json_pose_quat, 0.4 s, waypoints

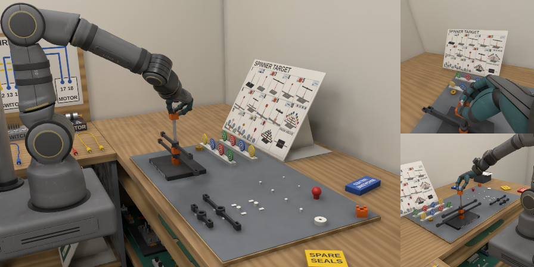R 411 104 189, -10 67 -73, 99 0 -14, 9, tips 12 29 104, 20 49 104, 5 53 105. Base. Camera -5 -1045 487, 38 88 -29, 91 -41 -4
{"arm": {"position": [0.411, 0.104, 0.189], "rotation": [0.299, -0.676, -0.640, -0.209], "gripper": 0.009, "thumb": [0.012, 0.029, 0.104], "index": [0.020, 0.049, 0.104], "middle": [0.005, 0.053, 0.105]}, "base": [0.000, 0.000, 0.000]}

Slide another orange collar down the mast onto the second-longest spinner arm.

{"arm": {"position": [0.411, 0.104, 0.156], "gripper": 0.000, "thumb": [0.014, 0.044, 0.098], "index": [0.019, 0.045, 0.102], "middle": [0.005, 0.046, 0.102]}}
